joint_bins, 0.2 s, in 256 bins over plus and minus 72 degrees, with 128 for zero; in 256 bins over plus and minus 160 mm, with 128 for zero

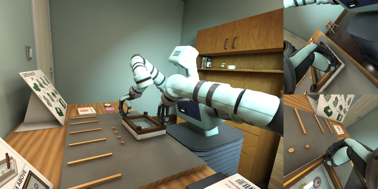R joints 146 35 -106 97 -117 120 -77, 530 -40 901, 0 0 -100, 46 -89 0, 15, tips 12 25 104, 21 52 105, 5 53 105. L joints 99 82 -55 131 -78 73 136, 404 114 900, 0 0 -100, 9 100 0, 15, tips 13 -24 104, 20 -52 105, 6 -52 105. Torso joints 85. Base. Camera 749 594 1131, -43 -88 -19, -90 43 5

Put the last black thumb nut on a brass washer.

128 128 128 128 128 128 128 1 127 129 128 128 127 128 128 128 128 128 128 128 128 128 128 128 0 128 128 128 128 128 128 128 128 128 128 128 128 128
